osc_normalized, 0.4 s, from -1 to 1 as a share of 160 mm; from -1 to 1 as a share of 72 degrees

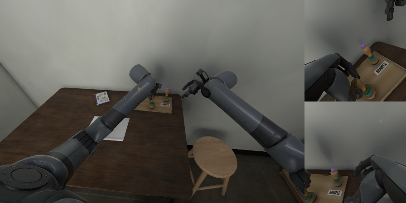R 698 52 143, -9 62 -78, 100 3 -8, 31, tips 17 13 124, 26 79 125, 6 44 75, -13 40 67. L 661 234 92, 0 0 -100, -100 -4 0, 9, tips 16 -28 123, 25 -63 125, 6 -45 63, -14 -43 56. Base. Head 21 41. Camera 128 29 552, 70 26 -66, 35 -94 0

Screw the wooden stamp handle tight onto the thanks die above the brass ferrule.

[0.000, 0.000, 0.000, 0.000, 0.000, 0.000, 0.34, 0.000, 0.000, 0.000, 0.000, 0.000, 0.000, 0.000, 0.000, 0.000, 0.000, 0.000, 0.000, 0.002, 0.001, -0.003, 0.001, 0.000, -0.654, 1.00, 0.000, 0.000, 0.000, 0.000, 0.000, 0.000, 0.000, 0.000, 0.000, 0.000, 0.000, 0.000, 0.000, 0.000, 0.000, 0.000, 0.000]
